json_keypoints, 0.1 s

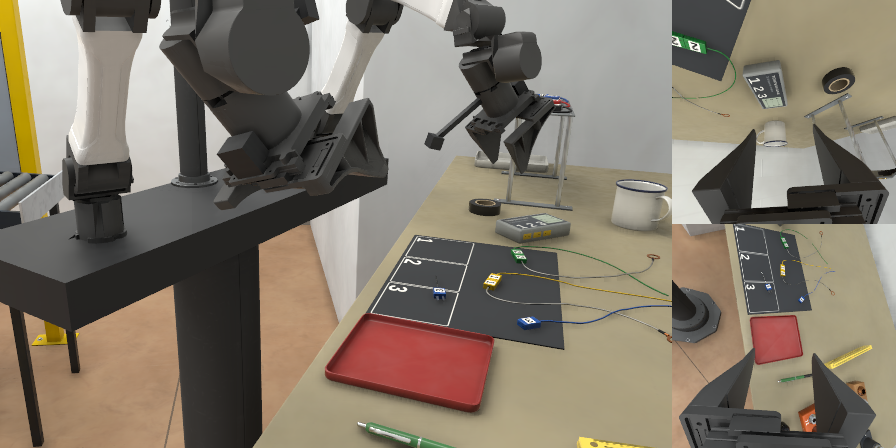R 483 -343 217, 29 54 -79, 95 -8 30, 75. L 496 208 130, 37 52 -77, -80 60 1, 75. Camera 747 -813 343, -48 82 -32, 86 51 2
{"right": {"points": [447.9, -408.0, 311.4, 437.4, -339.1, 202.8, 527.8, -346.3, 231.1]}, "left": {"points": [451.1, 146.2, 222.6, 457.6, 236.6, 130.7, 533.9, 180.0, 129.6]}}

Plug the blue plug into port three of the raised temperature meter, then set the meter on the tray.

{"right": {"points": [475.5, -363.0, 317.7, 462.1, -305.6, 203.0, 551.0, -298.2, 235.6]}, "left": {"points": [465.7, 118.2, 191.8, 477.0, 208.4, 100.2, 555.2, 154.8, 106.2]}}
